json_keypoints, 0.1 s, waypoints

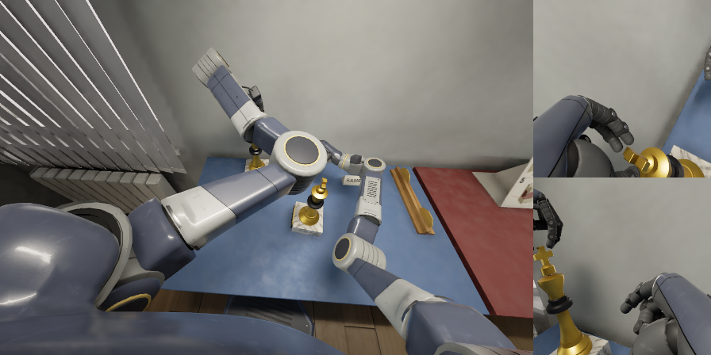R 611 5 959, -17 85 -50, 84 39 38, 39, tips 15 9 124, 15 84 125, 7 43 74, -10 40 66, -21 39 60. L 604 207 1081, -1 -1 -100, -94 33 0, 23, tips 15 -28 124, 24 -66 125, 6 -66 125, -10 -40 66, -21 -39 60. Base. Head 16 53. Camera 106 19 1475, 57 16 -81, 27 -96 0
{"right": {"points": [631.6, -97.1, 1018.9, 585.9, -6.6, 948.1, 635.8, 16.6, 970.6], "thumb": [15.0, 9.4, 124.5], "index": [15.4, 84.2, 125.4], "middle": [6.6, 43.3, 74.3], "ring": [-10.0, 40.5, 65.8], "little": [-21.1, 38.9, 59.5]}, "left": {"points": [604.6, 208.2, 1201.2, 583.6, 214.2, 1081.3, 624.1, 200.1, 1081.2], "thumb": [15.0, -27.9, 124.2], "index": [24.1, -65.7, 125.4], "middle": [6.3, -65.9, 125.3], "ring": [-9.7, -39.8, 66.1], "little": [-21.4, -39.3, 59.6]}, "base": [0.0, 0.0, 0.000], "head": [0.271, 0.934]}

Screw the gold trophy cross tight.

{"right": {"points": [631.3, -97.4, 1019.5, 586.0, -7.0, 948.4, 635.9, 16.0, 970.5], "thumb": [15.1, 9.1, 124.5], "index": [15.4, 83.4, 125.4], "middle": [6.6, 43.3, 74.4], "ring": [-10.1, 40.3, 64.9], "little": [-21.5, 39.1, 58.0]}, "left": {"points": [603.3, 208.6, 1201.7, 580.9, 205.7, 1081.8, 624.1, 210.8, 1081.5], "thumb": [15.1, -28.0, 124.2], "middle": [5.6, -65.2, 125.1], "ring": [-9.7, -39.7, 66.2], "little": [-21.3, -39.3, 59.7]}, "base": [0.1, -0.1, 0.000], "head": [0.268, 0.925]}
